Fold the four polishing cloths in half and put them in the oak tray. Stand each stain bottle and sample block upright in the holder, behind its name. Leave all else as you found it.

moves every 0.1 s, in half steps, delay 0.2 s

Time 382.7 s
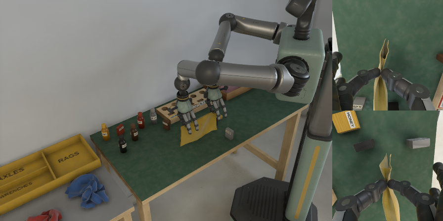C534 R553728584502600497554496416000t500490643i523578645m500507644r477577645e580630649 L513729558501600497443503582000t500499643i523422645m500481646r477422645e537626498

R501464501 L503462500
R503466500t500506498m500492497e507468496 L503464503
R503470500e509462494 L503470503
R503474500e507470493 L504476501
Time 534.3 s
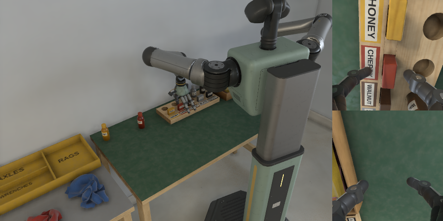C534 R639731666500600500558500419062t500460645i523601631m500539647r477603629e704637643 L512752635500600500440500580051t500535645i523398630m500466646r477397629e478645580

L492444494500504500500
L479448487500512500500
L459456478500520500500
L442470470499530499500
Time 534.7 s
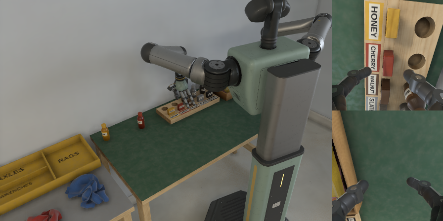C534 R639731666500600500558500419062t500460645i523601631m500539647r477603629e704636643 L511742635500600500442500581051t500535645i523397629m500466646r477397629e477639578

L434478464499536499500
L430480463500538500500
L431482464500538500500
L434484464500538500500e482484453
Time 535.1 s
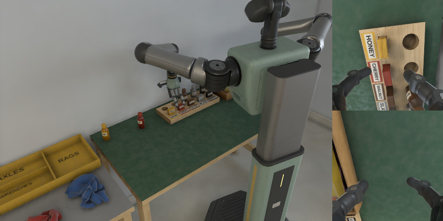C534 R639731666500600500558500419062t500460645i523601631m500539647r477603629e704636643 L498736629500600500462500593051t500535645i523397629m500466646r477397629e471635568

L437490464500538500500
L438494465500538500500
L441496465499536501500
L441498465499536501500
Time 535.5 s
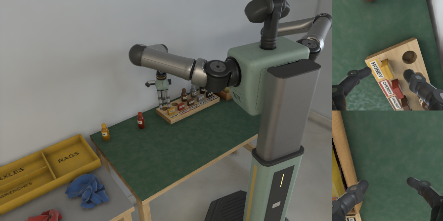C534 R639731666500600500558500419062t500460645i523601631m500539647r477603629e704637643 L483733621501600501491500600051t500535645i523397629m500466646r477397629e467632556

L442498467500538500500
L441498465500538500500
L442498467500538500500
L442498467500538500500
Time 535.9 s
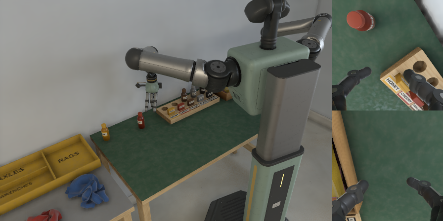C534 R639731666500600500558500419062t500460645i523601631m500539647r477603629e704637643 L470733614501600500519500598051t500535645i523397629m500466646r477397629e464632547

L445498467501536501500
L448498470501534501500
L455500474499528501500
L465502478499524501500
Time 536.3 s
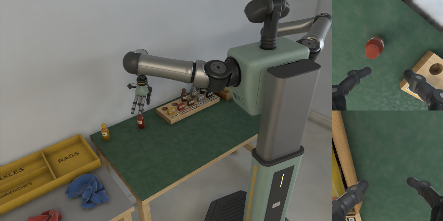C534 R639731666500600500558500419062t500460645i523601631m500539647r477603629e704637643 L457733608501600501546499589051t500535645i523397629m500466646r477397629e462633539

L476506484500518500500
L485510487500512500500
L493510493
L499504496
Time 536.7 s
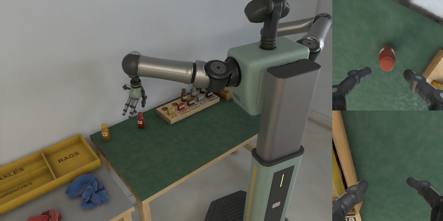C534 R639731666500600500558500419062t500460645i523601631m500539647r477603629e704637643 L450734604501600500560499580051t500535645i523397629m500466646r477397629e461633536

hold
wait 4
L503498500
hold
hold
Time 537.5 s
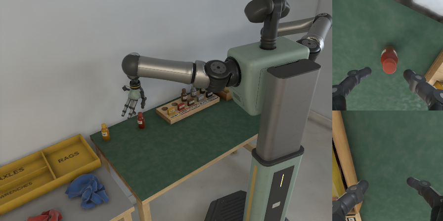C534 R639731666500600500558500419062t500460645i523601631m500539647r477603629e704637643 L449735603501600500561500580051t500535645i523397629m500466646r477397629e461634536

hold
L504504499500502500500
L504510499
L506516500e499516507
L506522503501500501500e498522510
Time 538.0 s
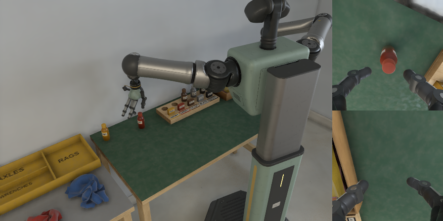C534 R639730666500600500558500419062t500460645i523601631m500539647r477603629e704637643 L450736603501600500561500579051t500535645i523397629m500466646r477397629e461634536

L504524499e500516511
L503520500e500514508
L503514500e500514508
L503510497
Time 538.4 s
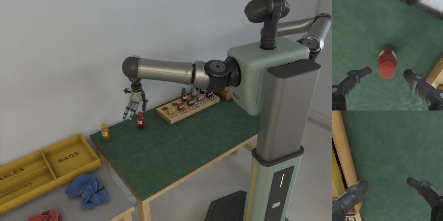C534 R639731666500600500558500419062t500460645i523601631m500539647r477603629e704637643 L451740604500600500561500579051t500535645i523397629m500466646r477397629e461637537

hold
hold
hold
Lt500497500m500503500
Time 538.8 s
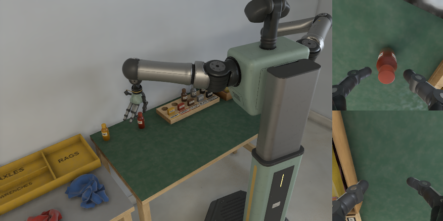C534 R639731666500600500558500419062t500460645i523601631m500539647r477603629e704637643 L451743604500600500561500579051t500535645i523397629m500466646r477397629e461639537

Lt500494500m500507500
Lt500490500m500510500
Lt500488500m500511500
Lt500489500m500511500
Lt500497499i500501501m500505499
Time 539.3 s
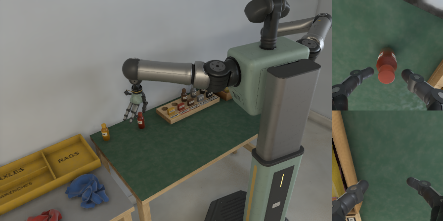C534 R639731666500600500558500419062t500460645i523601631m500539647r477603629e704637643 L451743604500600500561500579041t500531645i523397629m500472646r477397629e461639537

Lt500500501i500501500m500500501
Lt500498500i500500499m500499500
Li500500499m500505499
Lt500491497i500502502m500515495r500503502
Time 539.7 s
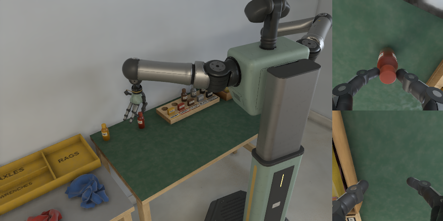C534 R639731666500600500558500419062t500460645i523601631m500539647r477603629e704637643 L451743604500600500561500579026t500523644i523398630m500480646r477397629e461639537

Lt500486495i500503503m500523491r500506505
Lt500485494i500506505m500522491r500506505
Lt500484494i500506505m500522491r500506505
Li500506505r500506505
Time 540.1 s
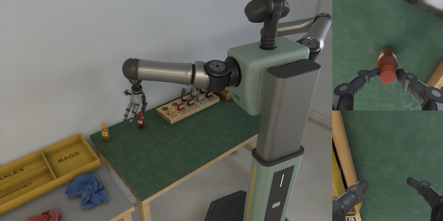C534 R639731666500600500558500419062t500460645i523601631m500539647r477603629e704637643 L451743604500600500561500579021t500521644i523400631m500483646r477401632e461639537

Li500507505r500507505
Li500507504r500507505
Li500507504r500504503
Li500507504r500503502
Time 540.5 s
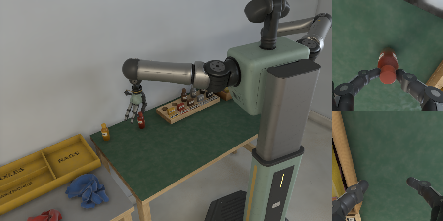C534 R639731666500600500558500419062t500460645i523601631m500539647r477603629e704637643 L451743604500600500561500579020t500520644i523407636m500483646r477407637e461639537

Li500506503r500501500
L501494499i500506503
L501486499i500505503r500501501
L501476499r500505502
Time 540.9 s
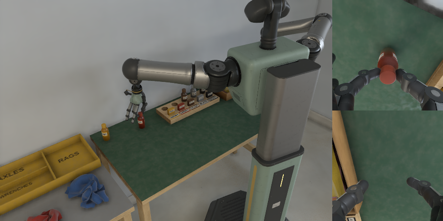C534 R639731666500600500558500419062t500460645i523601631m500539647r477603629e704637643 L451743604500600500561500579020t500520644i523415641m500483646r477413641e461639537

L501468499i500504502r500504502
L506464503499496501500r500499499
L513464510499492501500
L521472519500484500500
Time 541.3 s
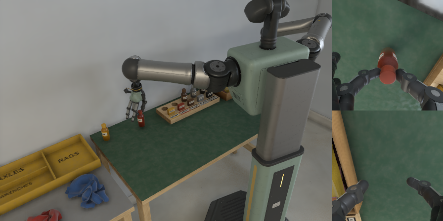C534 R639731666500600500558500419062t500460645i523601631m500539647r477603629e704637643 L451739604500600501561499579020t500520644i523420644m500483646r477417644e461638536

L528484529500474500500
L535490533500470500500
L538490536500468500500
L536490537500466500500
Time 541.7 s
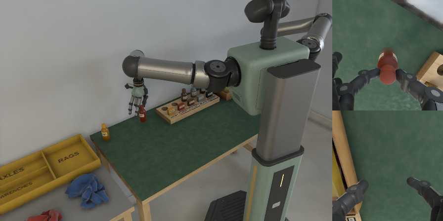C534 R639730666500600500558500419062t500460645i523601631m500539647r477603629e704637643 L454734608500600500551500586020t500520644i523422645m500483646r477416643e461636539

L536490537500466500500
L536490537500468500500
L536490537500468500500
L536490537500466500500e514494543
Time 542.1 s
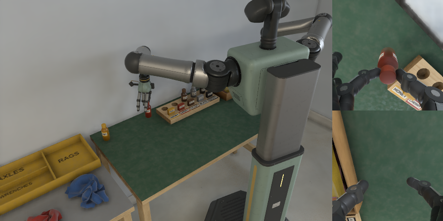C534 R639731666500600500558500419062t500460645i523601631m500539647r477603629e704637643 L462732616500600500528501596020t500520644i523422645m500483646r477416643e463636547

L538490536501466501500e515492541
L541492536501466501500e518490544
L546494539501466499500e522484548
L552496542501466499500
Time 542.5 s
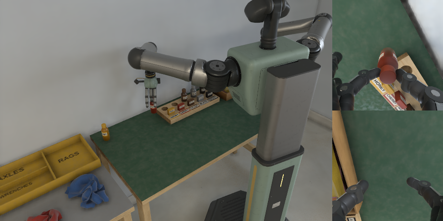C534 R639731666500600500558500419062t500460645i523601631m500539647r477603629e704637643 L470730625499600499503501600020t500520644i523422645m500482646r477416643e466634555

L553498540500468500500
L558498539500468500500
L558498539501466501500
L555500539501468501500e532490550
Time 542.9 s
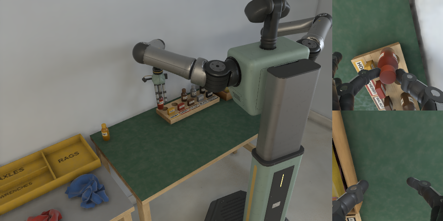C534 R639731666500600500558500419062t500460645i523601631m500539647r477603629e704637643 L481730634500600499477501597020t500520644i523422645m500482646r477416643e470633565

L551498537501470499500e535488550
L546498533501474499500e532496544
L541502527500478500500e528510540
L532504522500484500500e524510533
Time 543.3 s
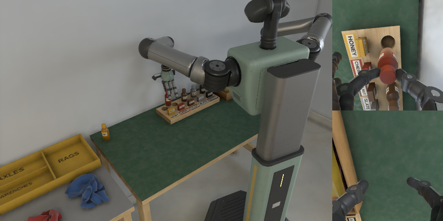C534 R639731666500600500558500419062t500460645i523601631m500539647r477603629e704637643 L493730643500600500454500589020t500520644i523422645m500482646r477416643e477632575

L527508516501490501500
L520508512
L513506507501498499500
L506502503
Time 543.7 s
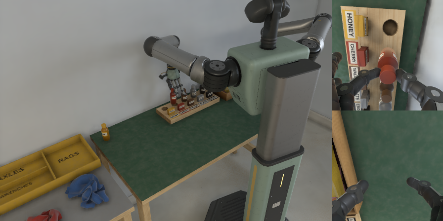C534 R639731666500600500558500419062t500460645i523601631m500539647r477603629e704637643 L501732648499600499443500582020t500520644i523422645m500482646r477416643e481633582

L501500499
hold
hold
hold
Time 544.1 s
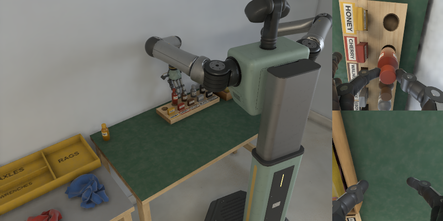C534 R639731666500600500558500419062t500460645i523601631m500539647r477603629e704637643 L503733650500600500442500582020t500520644i523422645m500482646r477416643e482634583

hold
L499498496
hold
L499498496
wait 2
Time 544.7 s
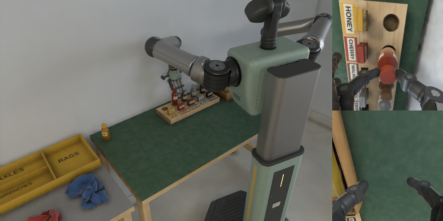C534 R639731666500600500558500419062t500460645i523601631m500539647r477603629e704637643 L503733649500600500442500582020t500520644i523422645m500482646r477416643e482634583

hold
L499500499
L497504500
L497506500
L499506499
L499506499
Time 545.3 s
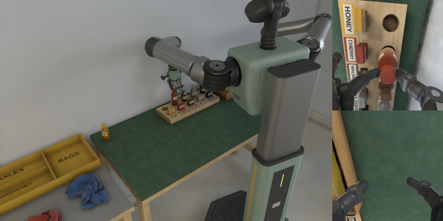C534 R639731666500600500558500419062t500460645i523601631m500539647r477603629e704637643 L502733650500600500442500582020t500520644i523422645m500482646r477416643e482635583

L500508497
L500508497
L500508497
L500508497
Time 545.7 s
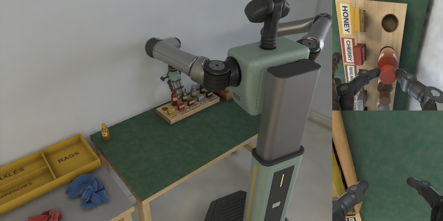C534 R639731666500600500558500419062t500460645i523601631m500539647r477603629e704637643 L502735650500600500442500582020t500520644i523422645m500482646r477416643e482636584

L500508497
L500510497
L500510497
L499510496
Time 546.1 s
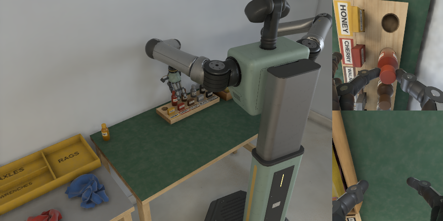C534 R639731666500600500558500419062t500460645i523601631m500539647r477603629e704637643 L502738650500600500442500582020t500520644i523422645m500482646r477416643e482637584

L499508496
L500506497
L499502499
L499500499
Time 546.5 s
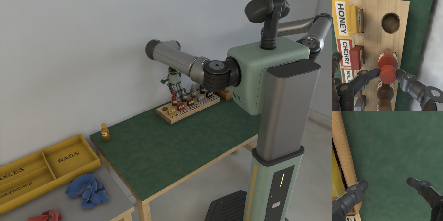C534 R639731666500600500558500419062t500460645i523601631m500539647r477603629e704637643 L502740650500600500442500582020t500520644i523422645m500482646r477416643e482638584

L500500497
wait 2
Lt500493498m500512496r500498499
Lt500499500m500501500r500499500
Lt500501500m500499500
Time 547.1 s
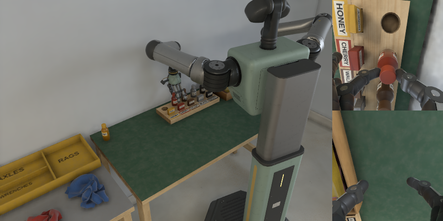C534 R639731666500600500558500419062t500460645i523601631m500539647r477603629e704637643 L502741650500600500442500582020t500520644i523422645m500482646r477416643e483639584

hold
Lt500501500m500500499r500501500
Lt500501500i500498499m500499500r500499500
Lt500505500i500494497m500494500r500497498
Lt500511500i500485492m500489500r500489493
Lt500513500i500483490m500488500r500489492
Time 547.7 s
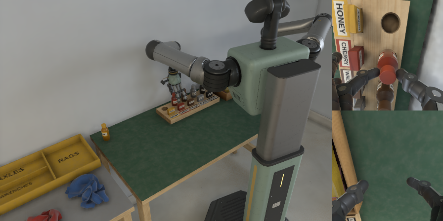C534 R639731666500600500558500419062t500460645i523601631m500539647r477603629e704637643 L502741650500600500442500582025t500522645i523422645m500480646r477416643e483639584

Lt500510500m500491500r500487490
Li500490492r500492493
Lt500502500i500493494r500492493
Li500494496r500493494
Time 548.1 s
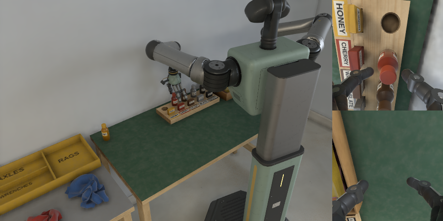C534 R639731666500600500558500419062t500460645i523601631m500539647r477603629e704637643 L502741650500600500442500582047t500533645i523406636m500469646r477406636e483639584

Lr500495495
L500492497
L500482497r500498498
L499470496
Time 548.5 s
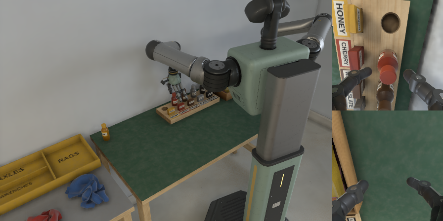C534 R639731666500600500558500419062t500460645i523601631m500539647r477603629e704637643 L502741650500600500442500582051t500535645i523398629m500467646r477400631e483639584

L496458493
L483458483499504501500
L461470466499510501500
L440486450500514500500
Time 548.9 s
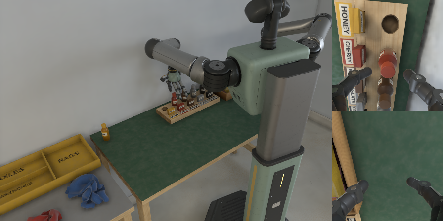C534 R639731666500600500558500419062t500460645i523601631m500539647r477603629e704637643 L501735649500600500442500582051t500535645i523398629m500467646r477397629e482636583

L427494440501516499500
L421498434499516499500e462492439
L421498434499516499500e468494442
L424498437500518500500e472496443
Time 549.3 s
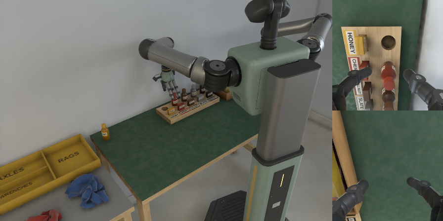C534 R639731666500600500558500419062t500460645i523601631m500539647r477603629e704637643 L490731640499600500450500587051t500535645i523398629m500467646r477397629e474633572

L424500437500518500500
L420498436500516500500
L423498436499516501500
L421500434499518501500
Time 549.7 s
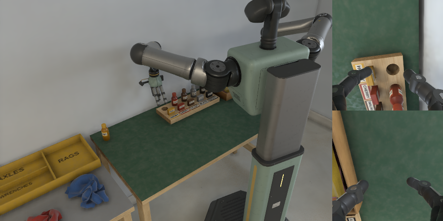C534 R639731666500600500558500419062t500460645i523601631m500539647r477603629e704637643 L472731627500600500463500593051t500535645i523398629m500467646r477397629e467632557

L423500438500518500500
L420498438500518500500
L420498441499520501500e493500465
L419498445499522501500e496498473
